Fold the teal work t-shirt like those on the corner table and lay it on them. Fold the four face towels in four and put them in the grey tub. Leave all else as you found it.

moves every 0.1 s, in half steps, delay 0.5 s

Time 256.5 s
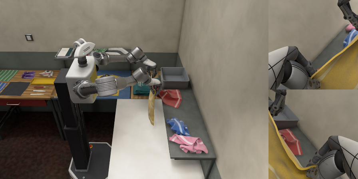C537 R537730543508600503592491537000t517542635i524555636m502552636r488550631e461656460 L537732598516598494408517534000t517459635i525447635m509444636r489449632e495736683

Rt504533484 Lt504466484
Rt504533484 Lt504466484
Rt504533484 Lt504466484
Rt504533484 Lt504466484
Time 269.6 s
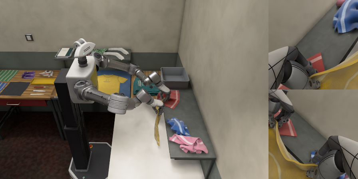C537 R544769531508600501598492517000t517542635i524555636m502552635r488550631e475682456 L563782581500600500407500538000t517459634i525447635m509444636r489449632e495756664

Rt504533484 L498498502t504467484
Rt504533484 Lt504467484
Rt504533484 Lt504467484
Rt504533484 Lt504467484
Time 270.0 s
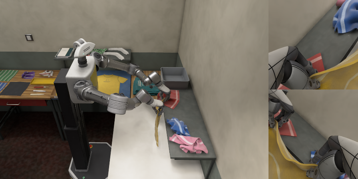C537 R544769531508600501598491517000t517542635i524555636m502552635r488550631e475682456 L563782580500600500408500538000t517459634i525447635m509444636r489449632e495756664

Rt504533484 Lt504467484
Rt504533484 Lt504467484
Rt504533484 Lt504467484
Rt504533484 Lt504467484
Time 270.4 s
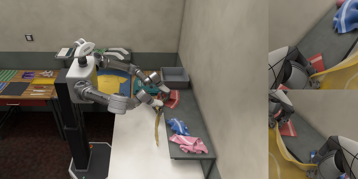C537 R544769531508600501598491517000t517542635i524555636m502552635r488550631e476682456 L563782580500600500408500538000t517459634i525447635m509444636r489449632e495756664

Rt504533484 Lt504467484
Rt504533484 Lt504467484
Rt504533484 Lt504467484
Rt504533484 Lt504467484
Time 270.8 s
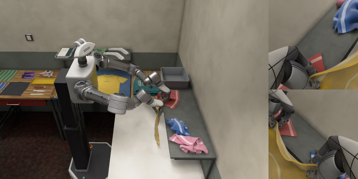C537 R544769531508600501598491517000t517542635i524555636m502552635r488550631e476682456 L563782580500600500408500538000t517459634i525447635m509444636r489449632e495756664

Rt504533484 Lt504467484
Rt504533484 Lt504467484
Rt504533484 Lt504467484
Rt504533484 Lt504467484
